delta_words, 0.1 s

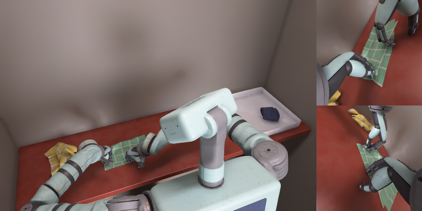R -117 935 738, -1 100 1, -82 -1 57, 35, tips 12 15 104, 18 62 105, 4 63 105. L -235 932 746, 0 100 0, -20 0 -98, 0, tips 14 -41 103, 18 -48 105, 3 -38 104. Base. Camera 947, -1 63 77, 100 1 0

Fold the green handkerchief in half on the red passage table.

R right 1 down 4 tipaway 0 open 2t499500500i500501501m500503501 L left 2 up 6 away 4 cw 1t501487494i500508496m501504497 B500500500
